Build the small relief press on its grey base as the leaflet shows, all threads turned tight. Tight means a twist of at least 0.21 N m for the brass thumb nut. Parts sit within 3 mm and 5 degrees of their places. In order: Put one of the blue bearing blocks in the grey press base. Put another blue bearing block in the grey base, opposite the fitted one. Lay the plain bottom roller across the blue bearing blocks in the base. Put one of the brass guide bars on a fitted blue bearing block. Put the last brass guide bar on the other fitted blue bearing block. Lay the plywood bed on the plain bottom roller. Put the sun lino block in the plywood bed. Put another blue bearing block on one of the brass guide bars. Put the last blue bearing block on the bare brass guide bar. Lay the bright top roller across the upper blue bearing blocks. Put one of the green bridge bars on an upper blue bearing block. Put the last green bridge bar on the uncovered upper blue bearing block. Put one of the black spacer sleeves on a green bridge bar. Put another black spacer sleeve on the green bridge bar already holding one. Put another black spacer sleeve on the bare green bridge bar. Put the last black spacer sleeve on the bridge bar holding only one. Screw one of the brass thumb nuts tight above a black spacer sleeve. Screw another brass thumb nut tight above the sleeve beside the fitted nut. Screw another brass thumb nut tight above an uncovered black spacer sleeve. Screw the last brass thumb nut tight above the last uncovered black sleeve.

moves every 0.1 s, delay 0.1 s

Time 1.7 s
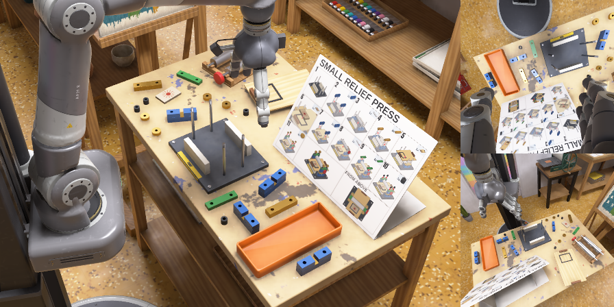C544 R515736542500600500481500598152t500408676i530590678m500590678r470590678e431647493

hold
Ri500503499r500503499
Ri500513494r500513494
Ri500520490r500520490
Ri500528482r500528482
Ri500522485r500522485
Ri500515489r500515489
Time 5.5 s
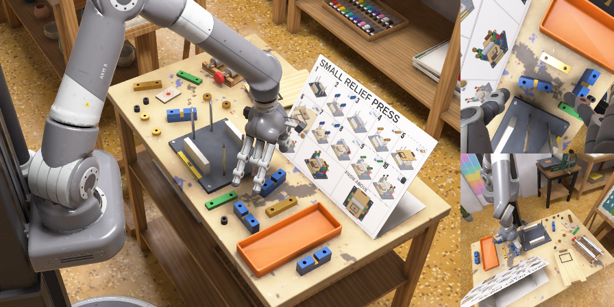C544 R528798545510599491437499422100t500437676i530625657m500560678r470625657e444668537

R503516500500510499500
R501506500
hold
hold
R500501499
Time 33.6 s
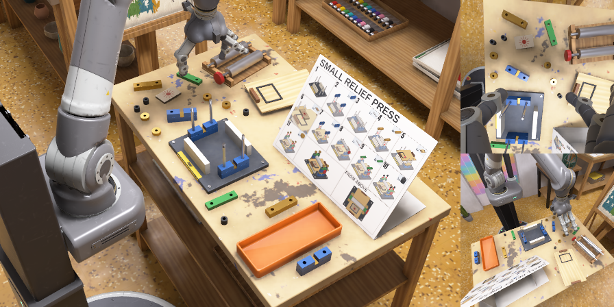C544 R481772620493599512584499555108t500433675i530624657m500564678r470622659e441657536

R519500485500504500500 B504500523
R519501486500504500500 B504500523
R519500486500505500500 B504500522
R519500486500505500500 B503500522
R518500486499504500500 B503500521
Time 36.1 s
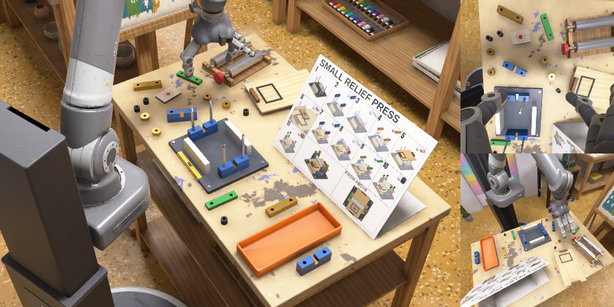C544 R486772618494599512585499553108t500433675i530624657m500564678r470622659e439655540

R503500498
R502500499
R502500499
hold
hold
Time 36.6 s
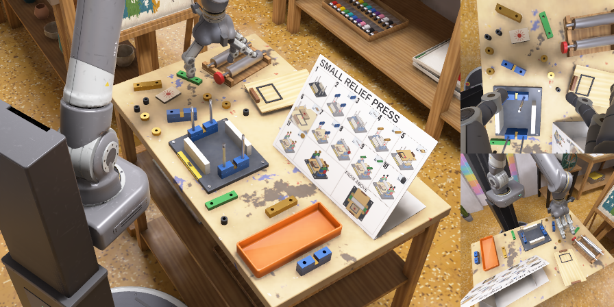C544 R487772617494599513585499552108t500433675i530624657m500564678r470622659e440655540

hold
R501490504
R502482511499498500500t500505501m500496500r500502498
R504493524498490499500t500513501m500488500
R506510535496482499500t500512500
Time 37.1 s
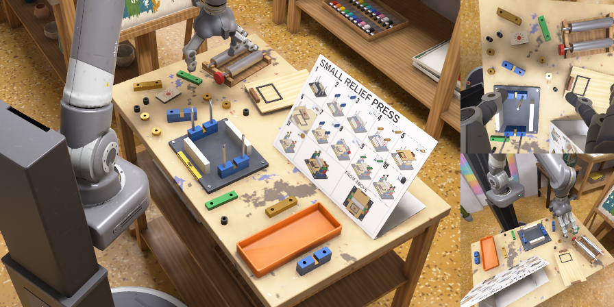C544 R488768622494599511582499558101t500437676i530624657m500560678r470622660e441656543

R506518537494478498500m500488500r500503497
R506517533495475497500t500505500m500488500
R504514531496474496500t500504500m500488500
R504515531496474496500t500505500m500488500
R505517531496474495500t500509500m500488500
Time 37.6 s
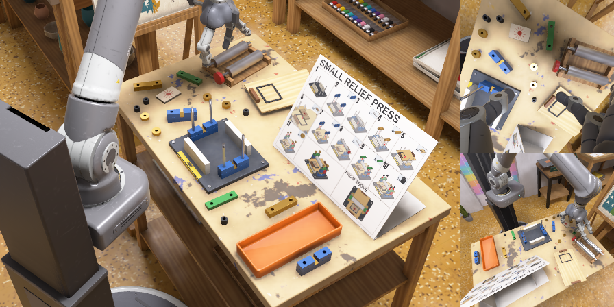C544 R491777641497600498546504589072t500447676i530624657m500542678r470621660e448672563

R505516531496474494500t500511500m500495500
R504515530497474494500t500512500m500495500
R503516530498474494500t500512500m500496500
R505516530499475494500t500501499m500496499
R505515530499475493500t500505499i500497503m500488498r500502498
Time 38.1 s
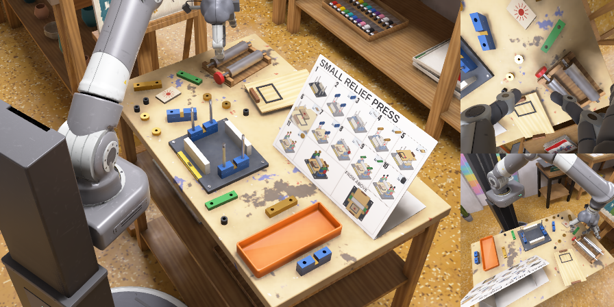C544 R494786658510599493497507600050t500460676i530624657m500533678r470621660e450688576

R504515529500474493500t500501500i500501500m500499500r500504496
R504516529501474493500t500508499i500498502m500492498r500502498
R505516529501474493500t500502500i500501499m500505501r500505496
R505516530502474493500t500503501r500503497
R504516531503476494500i500503497r500505496
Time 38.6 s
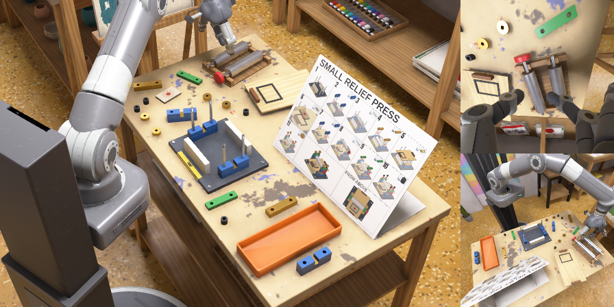C544 R497795675524597501450511586043t500464675i530622659m500530678r470621661e449701584

R505515530503478495500t500501500r500505496
R505514527502485496500t500501500
R505511522502493498500r500503497
R502506513
hold
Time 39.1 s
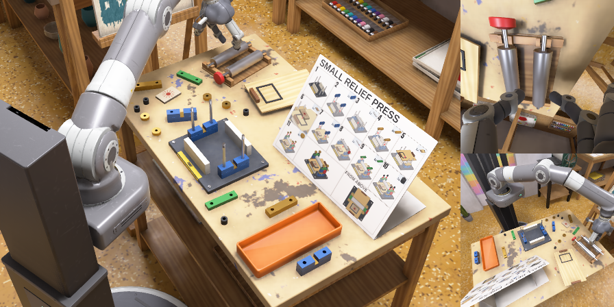C544 R499802687528596509432513572044t500465676i530622659m500532678r470624657e450713589

hold
hold
hold
R499508499
R498515498
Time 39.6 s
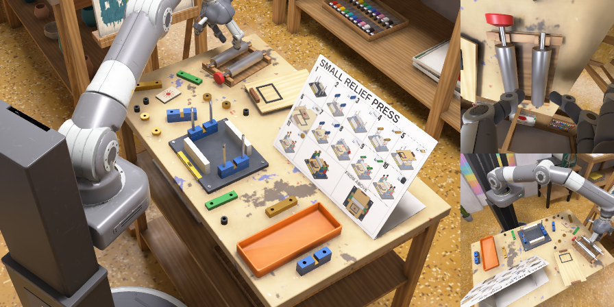C544 R499803687528596510432512572044t500465676i530622659m500532678r470625657e450714589

R498520498500500499500
R499519499
R500516499
R501511500t500504500i500502498m500496500
R501506500t500512500m500488500
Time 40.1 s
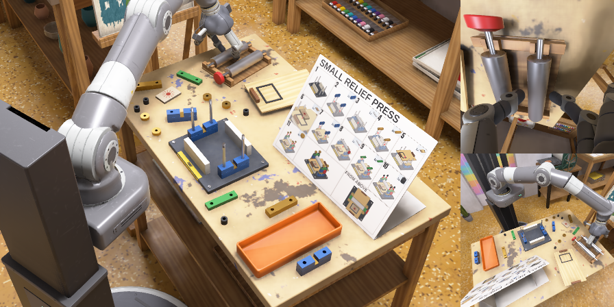C544 R499812687529595510432513572043t500466676i530622659m500532678r470625657e450718590

Rt500505499i500502498m500493498r500498501
R500500500t500502500i500503497m500498500r500501500
Rt500505499i500503497m500493498r500500501
Rt500513496i500500499m500482494r500497503
Rt500520493i500496503m500472489r500493506
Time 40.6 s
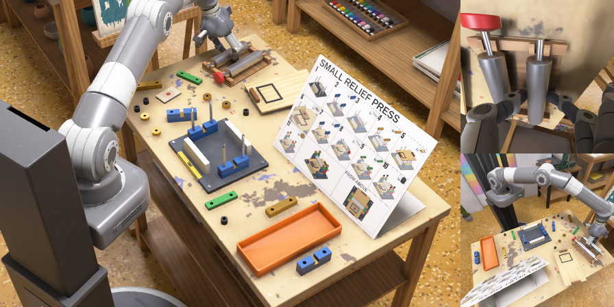C544 R499813687529595510432513572031t500471676i530620661m500525678r470625657e450718590

R500497500t500520493i500494505m500471489r500490508
R499486500i500494504m500472489r500492506
R499472497500501500500i500496503r500495504
R499462484501504500500i500496502r500498501
R498460469501507500500i500494504
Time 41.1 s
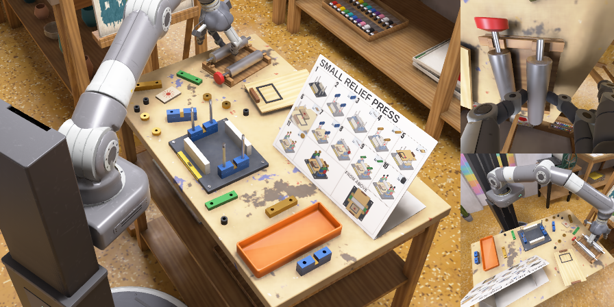C544 R498806686529595510433513573030t500472676i530611668m500525677r470609670e450714589

R497464457501514501500i500496503r500499500
R496473450501522502500i500494503r500495503
R496480447500526502500i500497501r500493504
R497481447500527501500
R496481447501528501500i500496502r500496502
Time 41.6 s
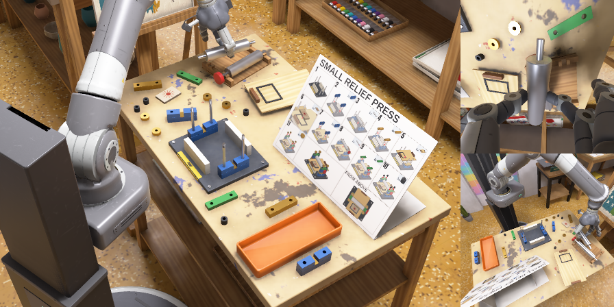C544 R497790660529596503463509593030t500472676i530603673m500525677r470604673e445685576

R496481447501528501500i500494503r500496502
R497481447500528501500
R497481447500528500500
R496481447500528500500i500496501r500497501
R496482447501528500500
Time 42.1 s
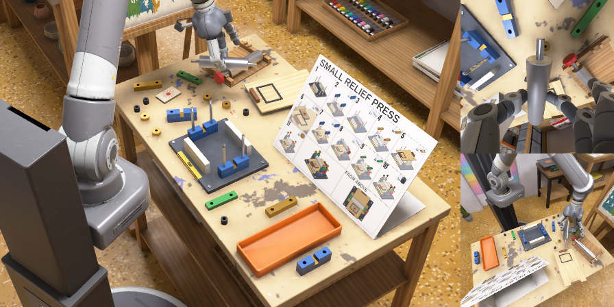C544 R495780630527596491515505599030t500472676i530598675m500525677r470599675e438667561

R497483447501528500500
R497485446500528500500r500497501
R497488445500527500500
R497491445500527499500
R497499445500527499500
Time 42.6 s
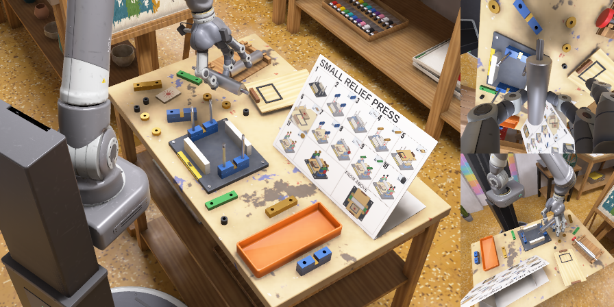C544 R493773600520596482563501578030t500472676i530595676m500525677r470595676e433655544

R497509446500524499500
R498526456500517500500
R498542469499509500500
R499552484499504500500
R499553495e507518537
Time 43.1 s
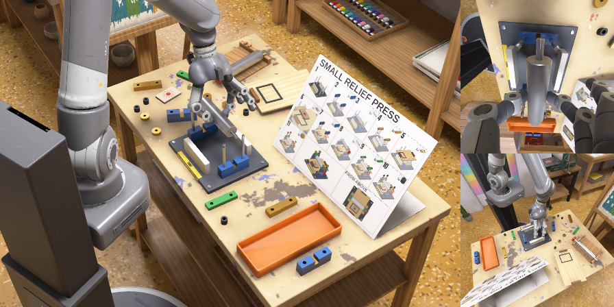C544 R491790576515596477585500553030t500472676i530595676m500525677r470594676e434654540

R500542499e506518532
R500529500
R500514500
R499503500
hold
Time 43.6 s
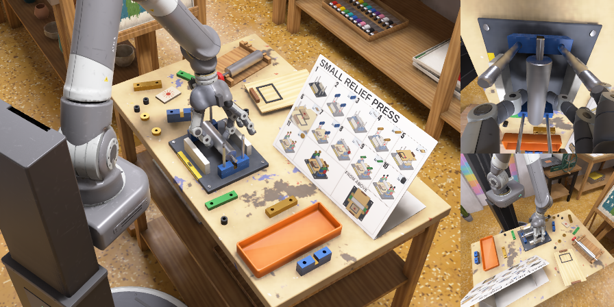C544 R491805576514596477585500553030t500472676i530595676m500525677r470594676e436660551

hold
R501499500
R501500500
R500502500
R500503500
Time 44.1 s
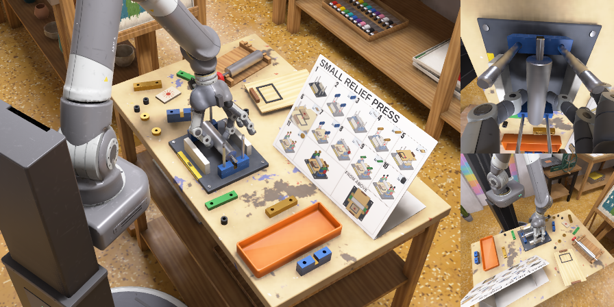C544 R491805576515596477585500553030t500472676i530595676m500525677r470594676e436660551

R500504500
R500504500
R500504500
R499504500
R499504500
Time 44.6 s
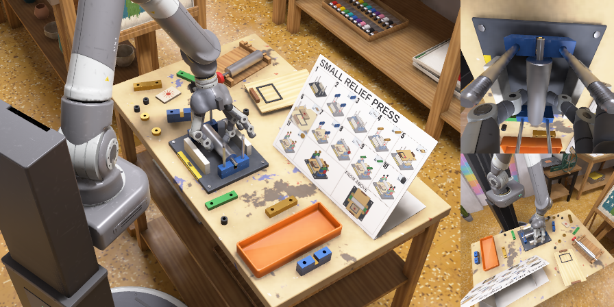C544 R491808576515596477585500553030t500472676i530595676m500525677r470594676e437662554

R500504500
R500504500
R500502500
hold
hold
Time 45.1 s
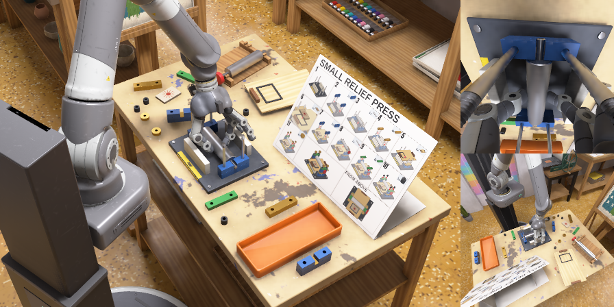C544 R491810576515596477585500553030t500472676i530595676m500525677r470594676e438663555

R500501500t500512496m500483494
Rt500502499m500497499
Rt500499500m500501500
R500498500t500497500m500502500
R500486500t500497500m500503500
R500471500t500497500
R500455499t500498500i500507497m500503500r500507497
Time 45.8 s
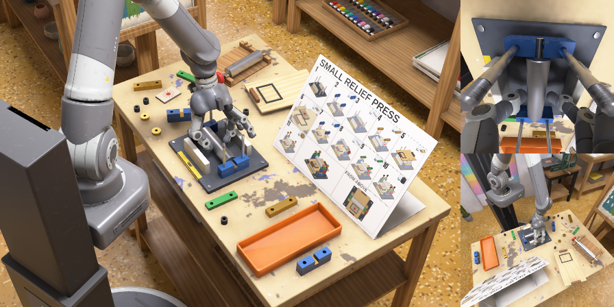C544 R491804576515596477585500553037t500468676i530595676m500528678r470594676e436660550

R502445498499501500500i500518490r500518490
R507445492500507500500i500518490r500520489
R513450485500516501500t500496500i500516490m500505500r500518488
R518465480501526502500t500488500i500512492m500513500r500514489
R520480478502534501500t500480500i500510493m500521500r500510492
